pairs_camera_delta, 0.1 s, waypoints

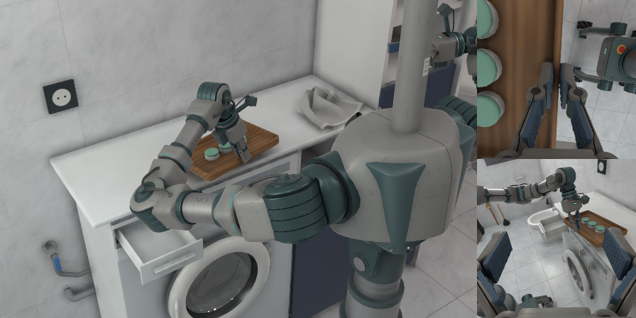R 388 -254 1396, -97 19 -14, -21 -46 86, 96. L 13 -10 1530, 33 64 69, 67 36 -65, 7. Base. Camera 925, -1 -82 -57

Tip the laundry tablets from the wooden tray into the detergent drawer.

R: position x=+0 y=+0 z=+0 rotation rx=+0.1 ry=+0.0 rz=+0.0 | L: position x=+7 y=-10 z=-20 rotation rx=-1.3 ry=-1.5 rz=-4.2 grip=-7 | base forward=+0 left=+0 turn_left=+0.0
